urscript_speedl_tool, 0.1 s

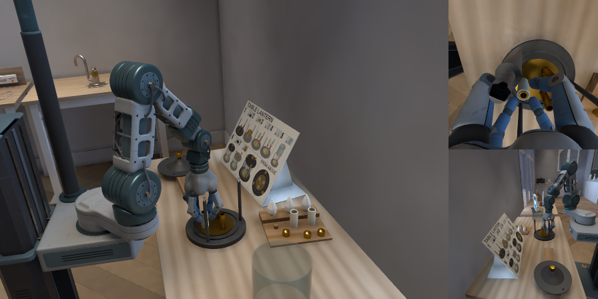R -103 710 1024, 1 100 -1, 86 -1 -50, 39, tips 0 -29 158, 29 0 157, 0 29 157, -29 0 157. Base. Camera 785, -2 43 90, 100 5 0

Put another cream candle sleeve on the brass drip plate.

speedl(in_tool([0.008, 0.022, -0.163, 0.00, 0.00, 0.00]), a=5)
rq_move(192)
set_thumb([0.000, 0.000, 0.000])
set_index([0.000, 0.000, 0.000])
set_middle([0.000, 0.000, 0.000])
set_ring([0.000, 0.000, 0.000])
set_base([0.000, 0.000, 0.00])
